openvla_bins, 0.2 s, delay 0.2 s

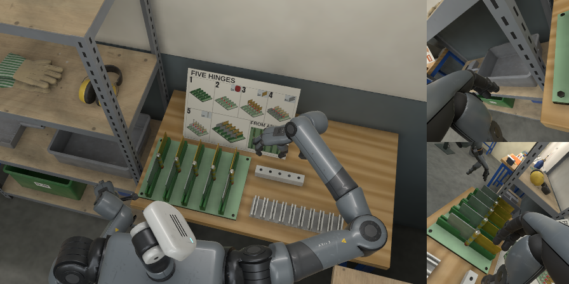R 190 36 1468, 2 50 86, -96 -22 15, 52, tips 17 13 124, 27 81 125, 6 81 125, -13 40 67. L -363 211 1604, 3 51 86, 48 75 -46, 96, tips 17 13 122, 29 -106 123, 6 -107 125, -18 -107 121. Base. Camera 1537, -3 -50 -86

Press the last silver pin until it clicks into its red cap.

128 128 128 128 128 128 137 128 128 128 128 128 128 128 128 128 128 128 128 128 128 128 128 128 128 255 128 128 128 128 128 128 128 128 128 128 128 128 128 128 128
